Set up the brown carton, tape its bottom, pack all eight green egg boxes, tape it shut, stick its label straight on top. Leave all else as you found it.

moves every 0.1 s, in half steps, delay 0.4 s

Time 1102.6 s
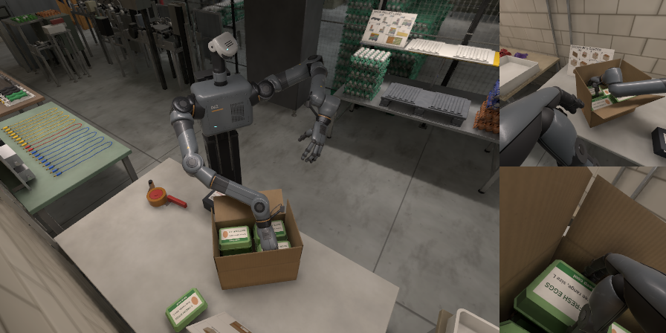C543 R518757384511599495513494401088t517487621i528593625m506592626r483592621e432695457 L553688473445583508493486599096t517513622i529395624m506393625r482393621e580639582

R481402526508498503500t500495498i501511498m500522497r499510499e462462474
R464412538514498508500t500491496i501512495m500518494r499515496
R453418545520498510500t500486490i502514493m500513493r498518492
R454420548520498510500t500490491i501509494m500505494
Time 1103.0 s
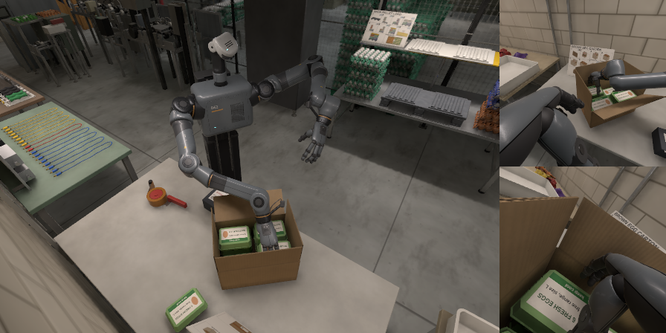C543 R517745384511599496513495401096t517483619i528597625m506595625r483595621e429692454 L553688472445583508493486599096t517513622i529395624m506393625r482393621e580639582

R467446533514500508500t500497495i501507495m500501497
R486478515t500502501
Rt500503504
Rt500502504
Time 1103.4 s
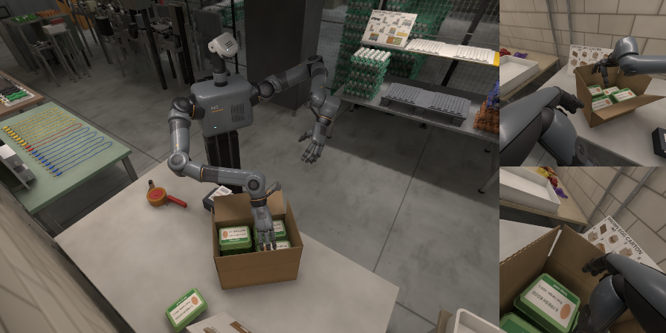C543 R511726391507600504514503401096t517471614i530612621m506619620r481613617e420686450 L553689472445583508493486599096t517513622i529395624m506393625r482393621e581639582

Rt500503503
Rt500504503
hold
Rt500502501
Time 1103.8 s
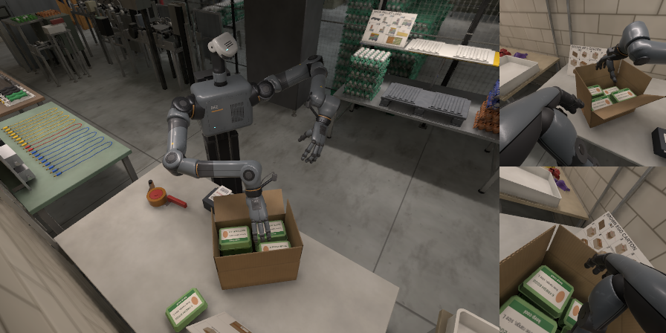C543 R506719396504599510513509401096t517469611i530618616m506620617r481619613e417683449 L553688472445583508493486599096t517513622i529395624m506393625r482393621e580639582

hold
hold
hold
hold
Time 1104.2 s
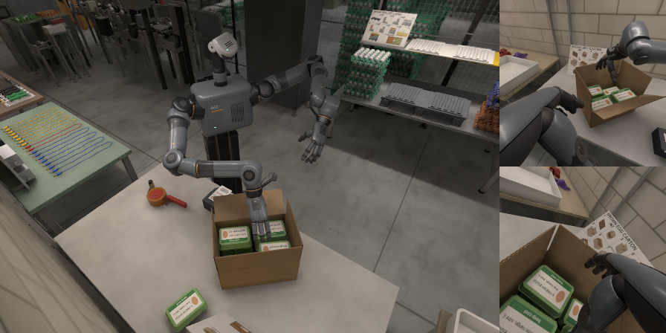C543 R506719396504599510514510401096t517473616i530619616m506620617r481619613e417683449 L553688472445583508493486599096t517513622i529395624m506393625r482393621e580639582

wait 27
R499496502
R496482512
R488466526
R478456549
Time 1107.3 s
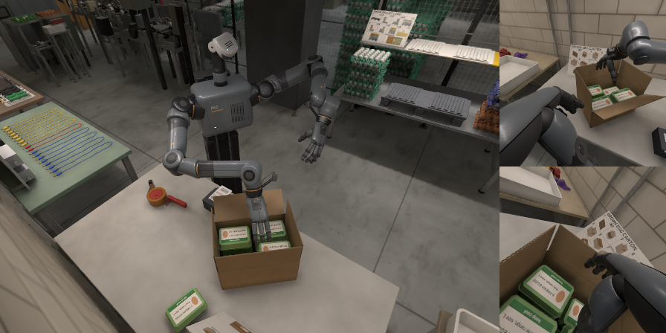C543 R506719396504599510514510401096t517474616i530619616m506620617r481619613e417683449 L553689472445583508493486599096t517513622i529395624m506393625r482393621e580639582

R472456567e461492498
R474462563
R481472548
R489486527
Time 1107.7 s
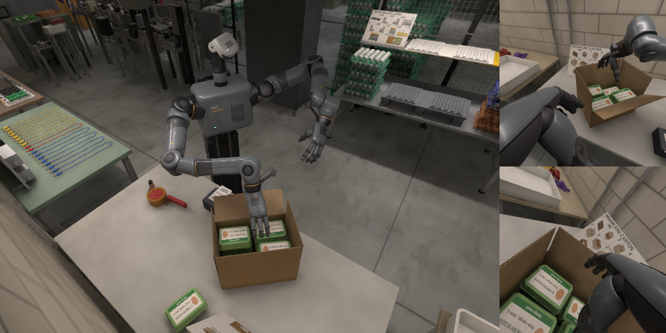C543 R505714399504599510514509401096t517474616i530619616m506620617r481619613e415683449 L553689472445583508493486599096t517513622i529395624m506393625r482393621e580639582

R497496508
hold
hold
hold
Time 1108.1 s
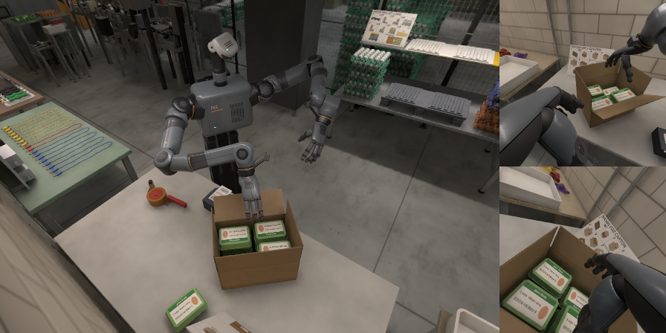C543 R500706411504599510514509401096t517474616i530619616m506620617r481619613e408682449 L553688473445583508493486599096t517513622i529395624m506393625r482393621e580639582

hold
hold
hold
B503500504
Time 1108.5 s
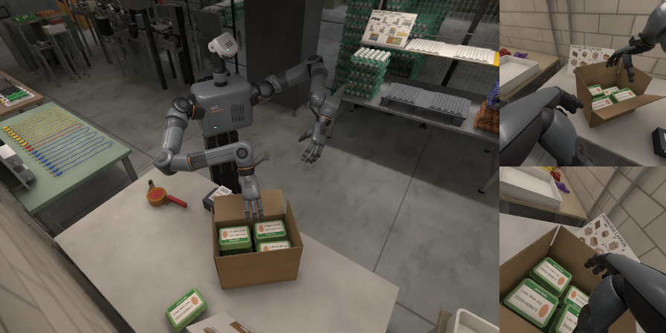C543 R499706412504599510514510401096t517474616i530619616m506620617r481619613e408682449 L553689472445583508493486599096t517513622i529395624m506393625r482393621e580639582

B514500517
B527501535
R508504493 L508504493 B537502549
R513508492502498501500 B538502551
B530501539
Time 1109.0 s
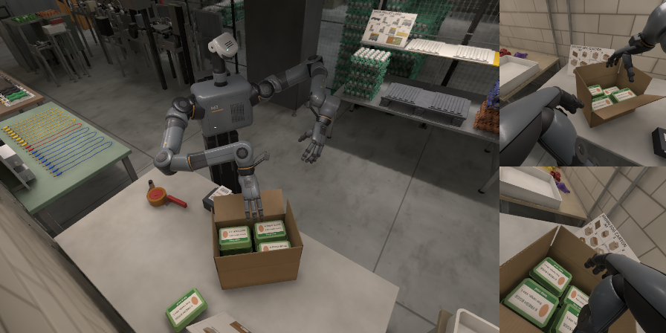C543 R500706412504599510514510401096t517474616i530619616m506620617r481619613e408682448 L553688472445583508493486599096t517513622i529395624m506393625r482393621e581639582

B516501520
R486490512 L486492512
R478488513 L479490514
hold
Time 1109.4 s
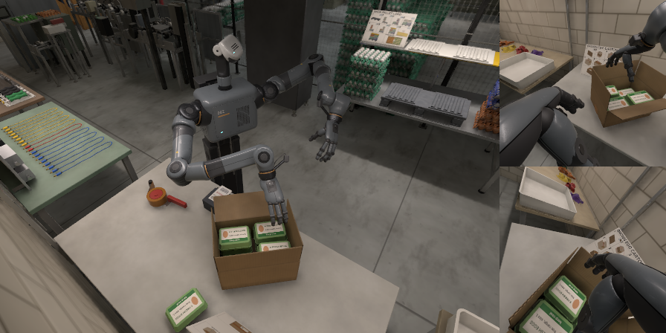C543 R525707405502599511527510404096t517474616i530619616m506620617r481619613e429682431 L570689472445583501481486597096t517513622i529395624m506393625r482393621e583639586

hold
R512508491
hold
hold
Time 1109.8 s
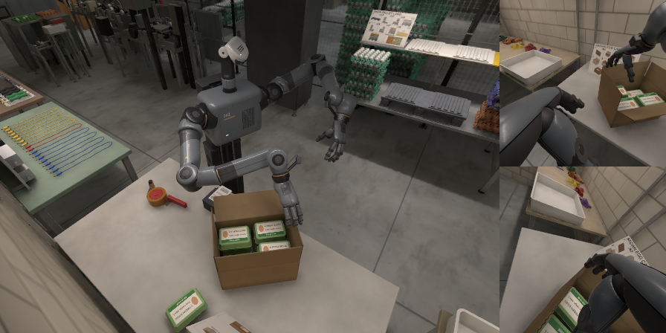C543 R532706405502599511531510405096t517474616i530619616m506620617r481619613e435682426 L575689473445583499477486596096t517513622i529395624m506393625r482393621e583639587

hold
hold
B500500500
hold
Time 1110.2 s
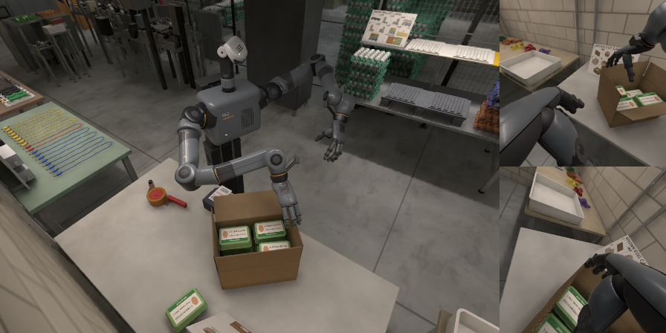C543 R532707404502599511530510405096t517474616i530619616m506620617r481619613e434682426 L575689472444583500478486596096t517513622i529395624m506393625r482393621e583639586

hold
hold
hold
hold
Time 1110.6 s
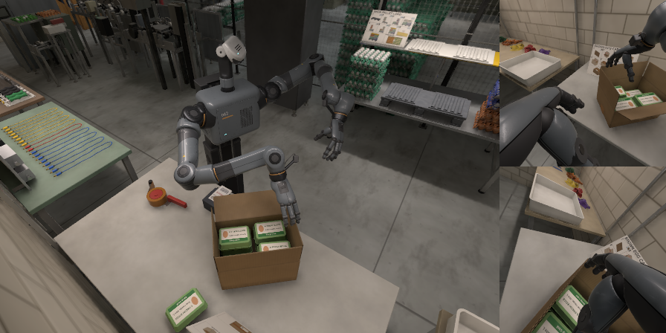C543 R531706405502599511530510405096t517474616i530619616m506620617r481619613e435682426 L574688473445583499477486596096t517513622i529395624m506393625r482393621e583639586

hold
R481504488502496501500t500496497i500504497m500504497r500504497
R456508479506492502500t500496498
R425500476507490500500t500496498m500503498
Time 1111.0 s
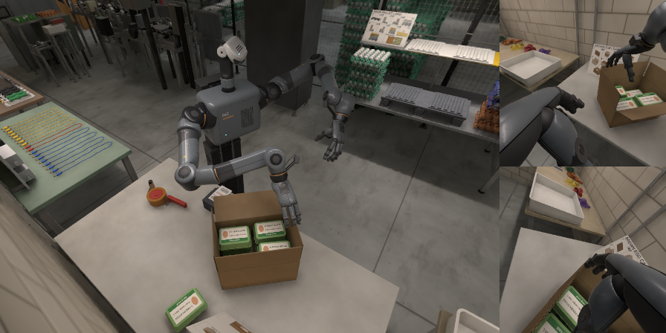C543 R531706404502599511530510405096t517474616i530619616m506620617r481619613e435682426 L574689473445583499478486596096t517513622i529395624m506393625r482393621e584639586

R406488479507488500500
R398478483507488500500t500499499
R400472489507490500500t500499499
R403470492506490502500e410474520
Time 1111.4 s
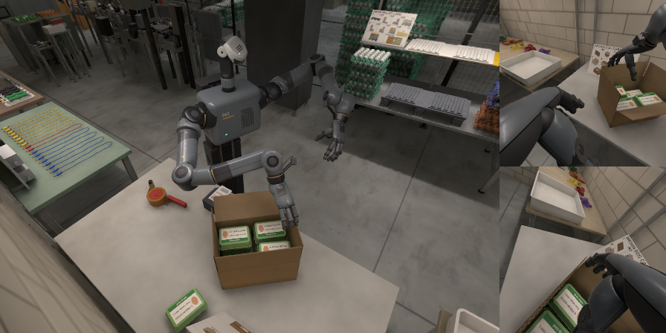C543 R525707402500599514534513407096t517473615i531622613m506623614r480623610e426682426 L575689473445583499478486596096t517513622i529395624m506393625r482393621e584639586

R405468493504490501500
R403468492504490498500
R399470491504490498500
R400474487504490498500
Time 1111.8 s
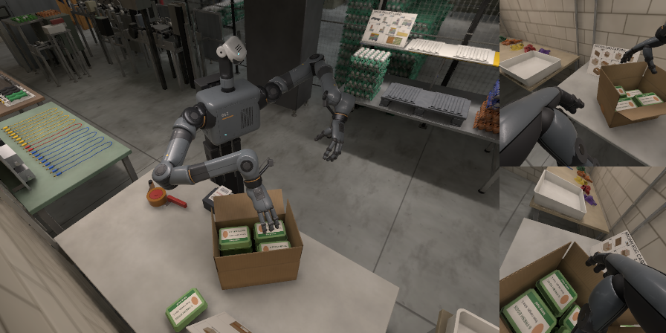C543 R506703398500598518541516410096t517470613i531623613m506624614r480623610e410681428 L574688473445583499478486596096t517513622i529395624m506393625r482393621e584639586

R400478482503490500500
R403484476501492498500
R405490470501492498500
R405500463500490497500
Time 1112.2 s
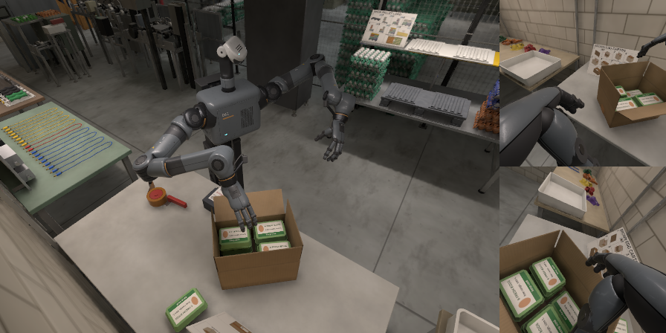C543 R485697396499598520548518414096t517469613i531623613m506624614r480623610e390674435 L574689473445583499478486596096t517513622i529395624m506393625r482393621e584639586

R407510454498490496500
R413522446498492496500
R423534439497494498500
R436544436497494498500
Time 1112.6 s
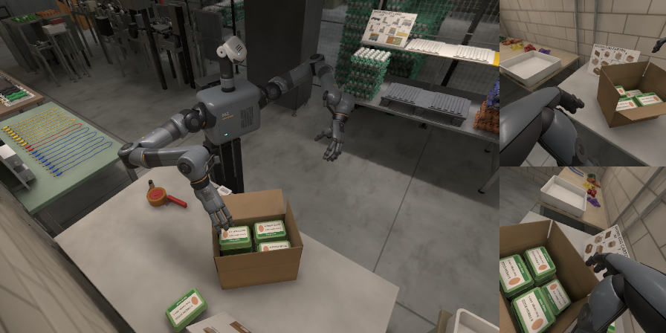C543 R463693391500598521554518418096t517469613i531623613m506624614r480623610e375668446 L574688473445583499478486596096t517513622i529395624m506393625r482393621e584639586

R444552432494494498500
R452558431494494498500
R459562431494496498500
R468568430491496498500
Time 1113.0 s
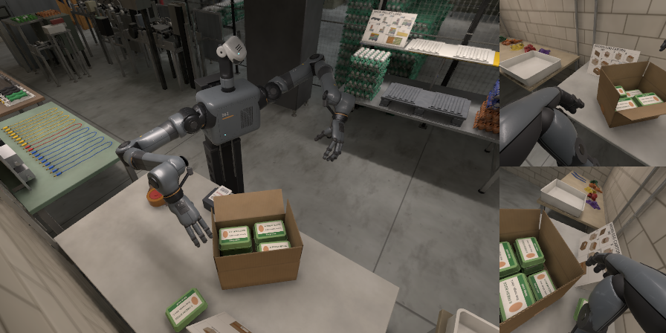C543 R445697380502598520560514421096t517469613i531623613m506624614r480623610e370672453 L574688473445583499477486596096t517513622i529395624m506393625r482393621e584639586

R474570432491496498500
R481572433491498498500
R485576434490498500500
R490578434490498500500
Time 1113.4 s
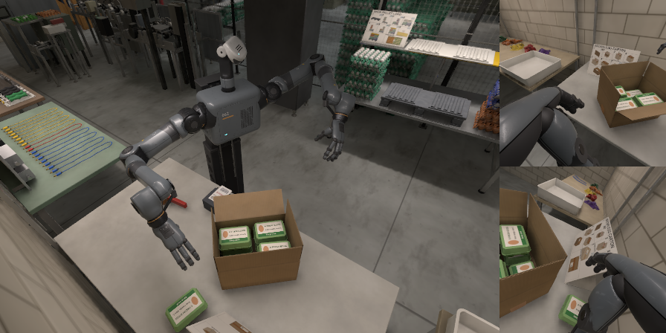C543 R434710365504599517564510424096t517469613i531623613m506624614r480623610e373678451 L574688473445583499477486596096t517513622i529395624m506393625r482393621e583639586

R493580437489498502500
R496582439488500503500
R500582447486500502500
R502570461486500502500
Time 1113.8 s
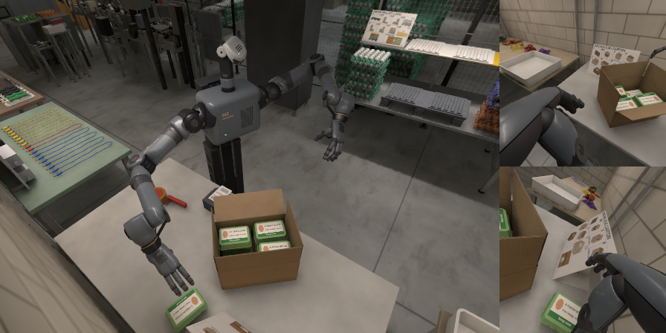C543 R429726350505599511566505425096t517469613i531623613m506624614r480623610e381685445 L574688473445583499477486596096t517513622i529395624m506393625r482393621e583639586

R504554475486500505500
R503530490
hold
R500500500497500500500
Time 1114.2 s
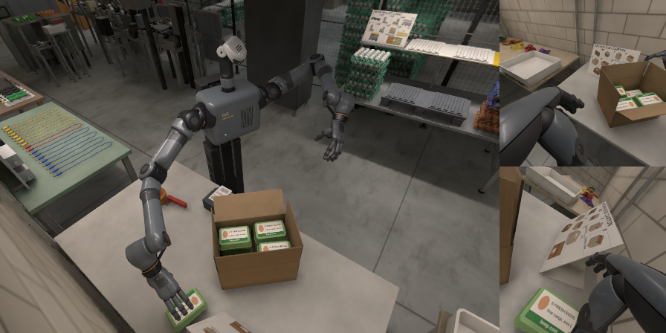C543 R428743337504600504567500426096t517469613i531623613m506624614r480623610e394691439 L574689473445583499477486596096t517513622i529395624m506393625r482393621e583639586

hold
hold
hold
hold
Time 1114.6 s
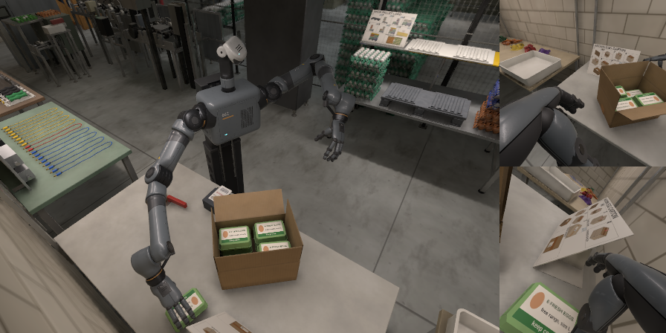C543 R429751333503600498567497426096t517469613i531623613m506624614r480623610e398693438 L574689473445583499477486596096t517513622i529395624m506393625r482393621e584639586

R500498500
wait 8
R499504502
R502522511
R504542521500502500500
R503550525
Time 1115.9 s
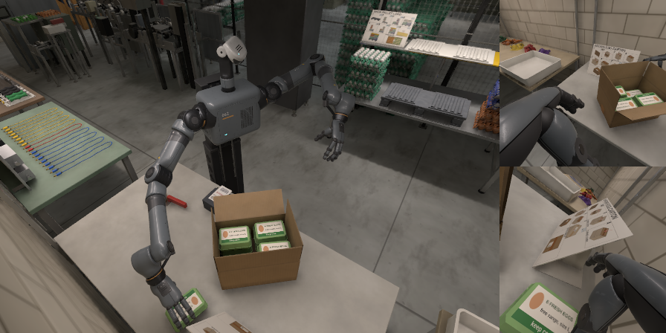C543 R429751333503600497567496426096t517469613i531623613m506624614r480623610e398693438 L574689473445583499478486596096t517513622i529395624m506393625r482393621e584639586

R503552525
R502556517
R501562506500502500500
R503562500
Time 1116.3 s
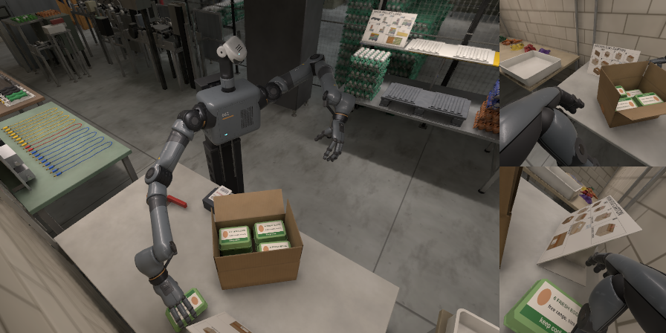C543 R429757336502600497566496425096t517469613i531623613m506624614r480623610e397696440 L574689473445583499478486596096t517513622i529395624m506393625r482393621e584639586

R501558498500500500500
R500536500
hold
hold
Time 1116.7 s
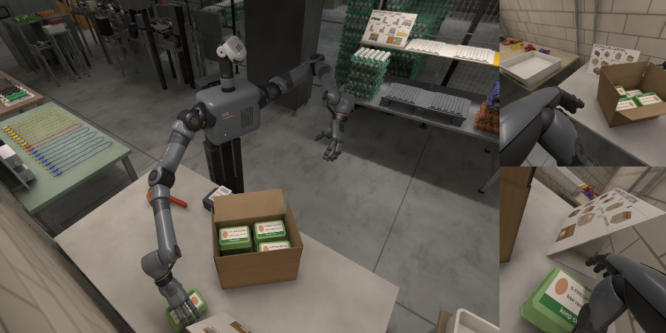C543 R429771339503600497566496425096t517469613i531623613m506624614r480623610e400701442 L574688473445583499477486596096t517513622i529395624m506393625r482393621e584639586

Rt500502502i500497502m500497502r500498502
R500500500t500510505i499491506m500491506r501493506
Rt500513506i499488508m500488508r501489508
Rt500511505i499488508m500488508r501488508
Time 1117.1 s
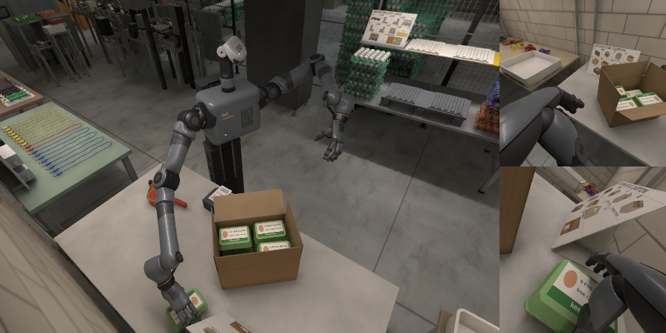C543 R429776339503600497566496425096t517469613i531623613m506624614r480623610e403702441 L574689473445583499477486596096t517513622i529395624m506393625r482393621e584639586

Ri499489506m500488505r501487506
Rt500502501i499487504m500488503r501487503
Rt500501500i499487502m500488501r501488501
Rt500502501i499491501m500489500r501489500
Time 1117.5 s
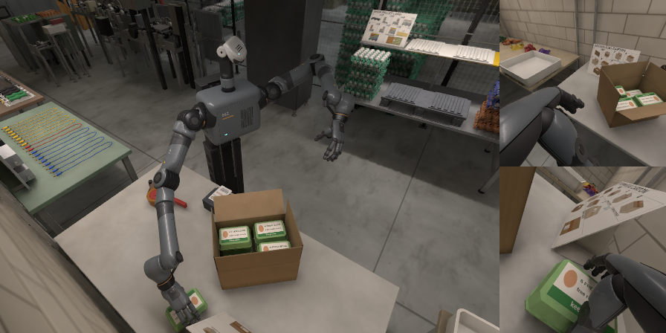C543 R429776339503600497566496425096t517479618i530613619m506614621r481615617e403702441 L574689473445583499477486596096t517513622i529395624m506393625r482393621e584639586

Rt500504502i500497500m500488500r501488500
Rt500508503i500501500m500499500r501494500
Rt500512503i500502500m500503500r500499500
Rt500504501i500496501m500498500r500499500
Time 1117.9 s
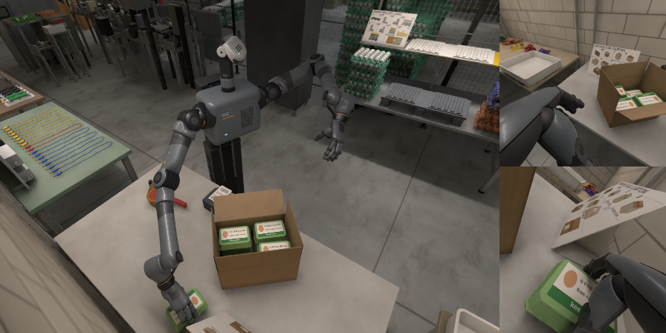C543 R429776339503600497566496425096t517484620i528598624m506599625r483599621e403702441 L574688473445583499478486596096t517513622i529395624m506393625r482393621e584639586

Rt500513503i499489501m500493500r500497500
Rt500524504i499483501m500489500
Rt500530504i499484501m500490500r500495501
Rt501534504i499482500m500487499r500495500
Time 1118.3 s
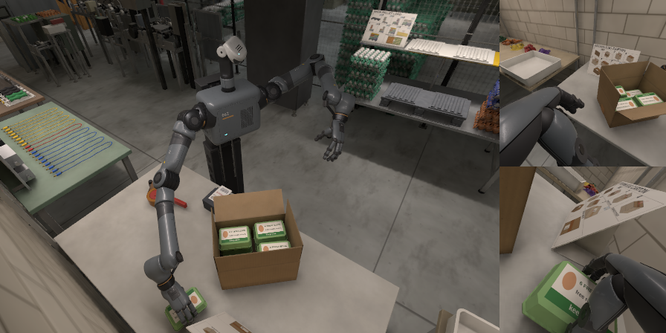C543 R429776339503600497566496425091t517490623i528598625m506597625r483594621e403702441 L574688473445583499478486596096t517513622i529395624m506393625r482393621e584639586

hold
Rr500496500
Rr500495500
Rt501532504
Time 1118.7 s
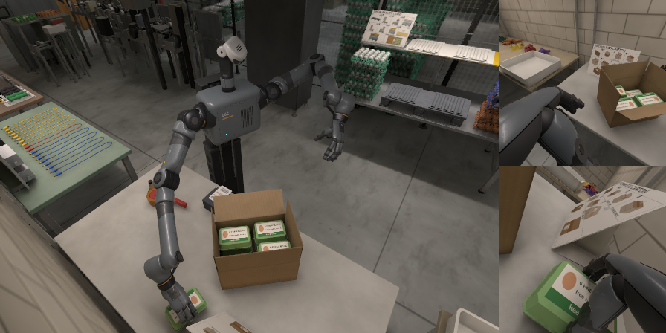C543 R429776339502600497566496425085t517491623i528593625m506593625r483592621e403702441 L574689473445583499478486596096t517513622i529395624m506393625r482393621e584639586

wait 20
Rt502531504i499483500r500495500
hold
hold
hold
hold
hold
hold
hold
hold
hold
hold
hold
R500478500
R501450498500500500500
R509414492506498499500
R517394490512496501500
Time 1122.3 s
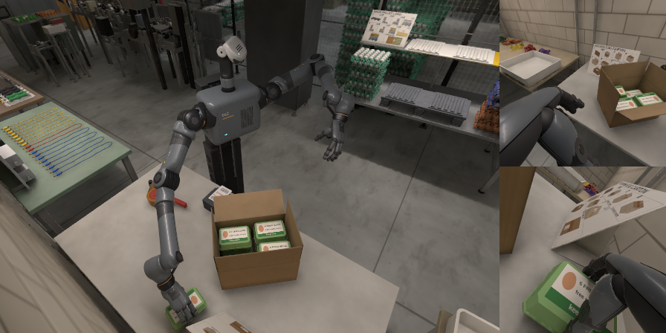C543 R429776339502600497566496425085t517491623i528593625m506593625r483591621e403702441 L574689473445583499478486596096t517513622i529395624m506393625r482393621e584639586

R516382489513498502500e492450474
R507384490512498504500e492448474
R502386491509500504500e493450477
R499388494509502504500
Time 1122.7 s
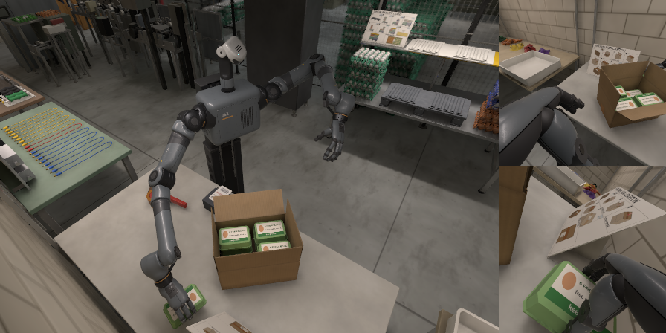C543 R430764338502600501567499426085t518491623i528593625m506593625r483591621e399700441 L574688473445583500478486596096t517513622i529395624m506393625r482393621e584639586

R501386498508502503500
R503386502506502505500
R510386507505504506500
R516388512505506506500t500531504i500483500r499495501
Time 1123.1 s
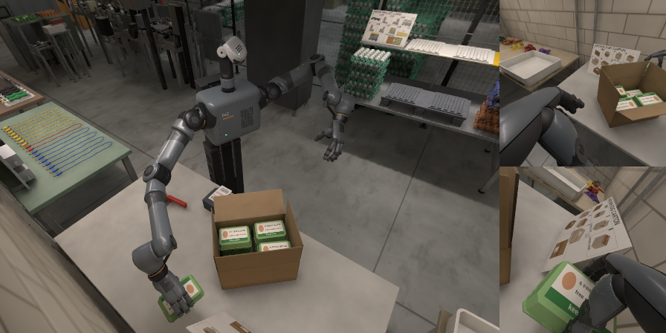C543 R432740336499600509567507426085t518491623i528593625m506593625r483591621e398689436 L574689473445583499478486596096t517513622i529395624m506393625r482393621e584639586

R524392521505508506500i500482500r499495501
R533398530504508508500i500482500r499496500
R546410542501512508500i500482500r499496500
R559426552500514507500t501530504i500482500r499497500
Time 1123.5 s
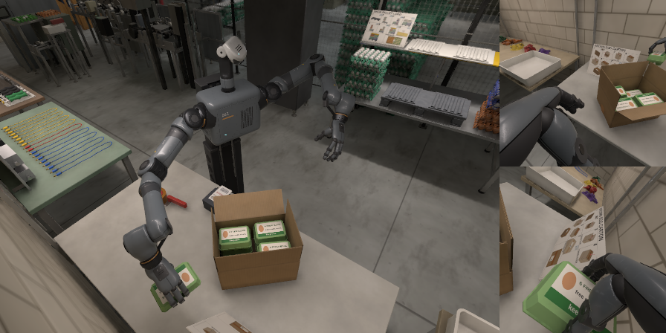C543 R434713337495599514564514425085t518491623i528593625m506593625r483591621e397678432 L574689473445583499478486596096t517513622i529395624m506393625r482393621e584639586

R573450563496516505500i500482500r499496500e485494506
R579470568495516504500i500482500r499496500e484496508
R582494570495516504500i500482500r499496500e492510507
R582508570493518502500i500482500r499496500e499518504
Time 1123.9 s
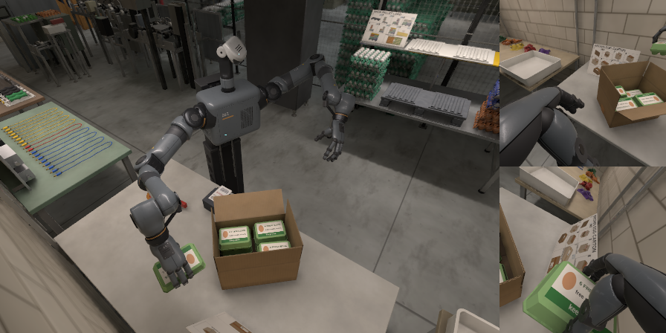C543 R441696344491598516558518420085t517491623i528593625m506593625r483592621e396674432 L574689473445583500478486596096t517513622i529395624m506393625r482393621e584639586

R582524570493518500500i500482500r499496500
R579532568492518497500i500482500r499496500
R574540568492520497500i500482500r499496500
R569546568491522496500i500482500r499496500
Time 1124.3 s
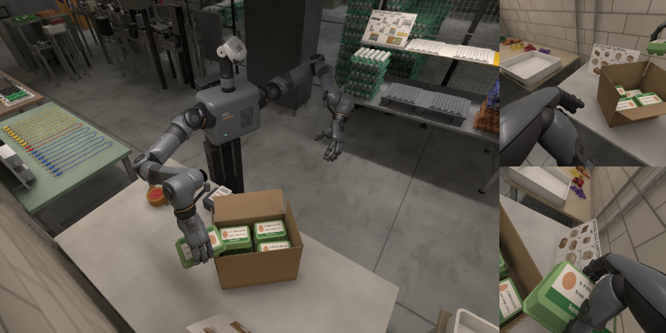C543 R460692361489599512545515412085t517491623i528593625m506593625r483592621e393675434 L574689473445583499478486596096t517513622i529395624m506393625r482393621e584639586

R559552565488524493500i500482500r499496500
R547554558484526491500i500482500r499496500
R523540543486524489500t500530504i500482500r499496500
R503522522490518490500i500482500r499496500
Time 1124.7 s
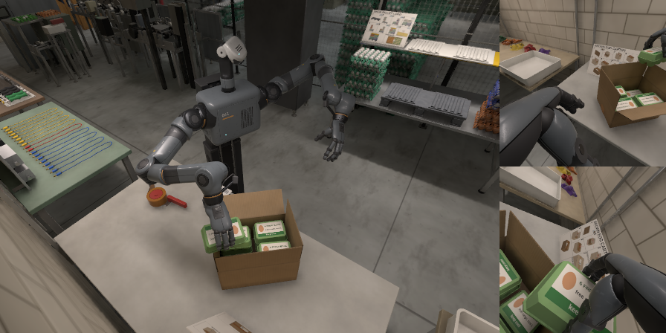C543 R474700374492599507533509406085t517491623i528593625m506593625r483592621e394680434 L574689473445583499478486596096t517513622i529395624m506393625r482393621e584639586

R496508509i500482500r499496500
Ri500482500r499496500
Ri500482500r499496500
Ri500483500r499496500
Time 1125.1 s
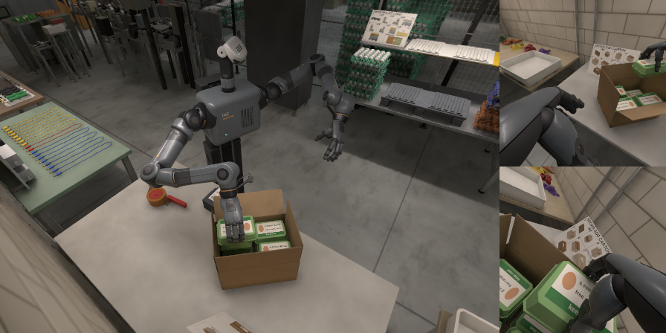C543 R483710384499600497516497401085t517491623i528593625m506593625r483592621e395688437 L574689473445583499478486596096t517513622i529395624m506393625r482393621e584639586

Ri500483500r499496500
Ri500482500r499496500
Ri500482500r499496500
Ri500482500r499496500
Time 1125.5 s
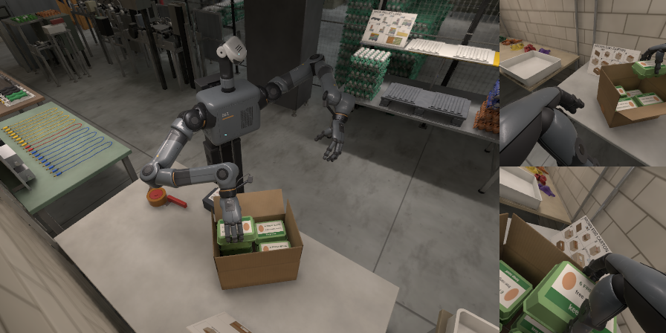C543 R482711385501600496514496401085t517491623i528593625m506593625r483592621e394690438 L574689473445583499478486596096t517513622i529395624m506393625r482393621e584639586

Ri500483500r499496500
Ri500483500r499495500
Ri500482500r499495500
Ri500482500r499495500
Ri500483500r499496500
Ri500483500r499496500
Ri500483500r499496501
Ri500482500r499495501
Ri500482500r499496500
Ri500482500r498497500
Ri500483500r498497500
